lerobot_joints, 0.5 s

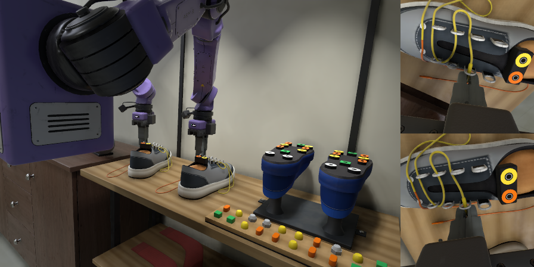R joints 129 -3 26 89 -12 -52 139, 520 -67 904, 0 0 -100, -100 -5 0, 4. L joints 128 33 33 106 -46 -63 -3, 490 209 905, 0 0 -100, -92 -39 0, 4. Torso joints 754. Base. Camera -131 -578 1124, 77 61 -17, 63 -78 5
{"right_j1.pos": 128.9, "right_j2.pos": -3.4, "right_j3.pos": 26.1, "right_j4.pos": 89.2, "right_j5.pos": -12.0, "right_j6.pos": -52.5, "right_j7.pos": 139.1, "right_grip.pos": 4, "left_j1.pos": 127.7, "left_j2.pos": 33.5, "left_j3.pos": 33.1, "left_j4.pos": 105.5, "left_j5.pos": -46.1, "left_j6.pos": -62.5, "left_j7.pos": -3.4, "left_grip.pos": 4, "t1.pos": 753.6, "forward.pos": 0.0, "left.pos": 0.0, "turn_left.pos": 0.0}

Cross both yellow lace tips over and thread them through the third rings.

{"right_j1.pos": 129.9, "right_j2.pos": -6.6, "right_j3.pos": 29.9, "right_j4.pos": 84.5, "right_j5.pos": -7.5, "right_j6.pos": -57.3, "right_j7.pos": 141.9, "right_grip.pos": 0, "left_j1.pos": 134.7, "left_j2.pos": 40.7, "left_j3.pos": 29.7, "left_j4.pos": 109.3, "left_j5.pos": -45.2, "left_j6.pos": -68.8, "left_j7.pos": -5.3, "left_grip.pos": 0, "t1.pos": 753.8, "forward.pos": 0.0, "left.pos": 0.0, "turn_left.pos": 0.0}
